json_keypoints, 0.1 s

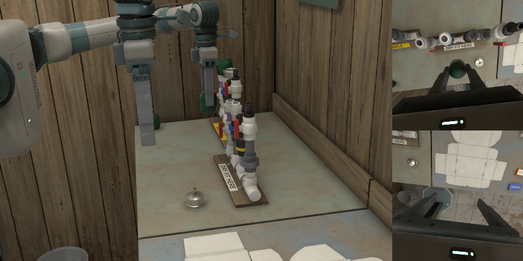R 417 -314 397, 0 0 -100, 0 -100 0, 128. L 597 206 278, -2 -1 -100, 4 -100 1, 52. Base. Camera 440 -1114 682, 8 93 -36, 99 -11 -6
{"right": {"points": [417.6, -314.2, 516.7, 417.5, -240.1, 396.8, 417.4, -388.1, 396.7]}, "left": {"points": [599.1, 206.9, 398.5, 598.6, 169.9, 278.7, 595.4, 242.3, 278.3]}, "base": [0.0, 0.0, 0.000]}

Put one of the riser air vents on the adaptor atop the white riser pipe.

{"right": {"points": [417.8, -314.3, 516.6, 417.7, -240.2, 396.7, 417.6, -388.2, 396.6]}, "left": {"points": [670.6, 230.1, 428.4, 671.0, 198.9, 308.4, 668.3, 261.3, 308.4]}}
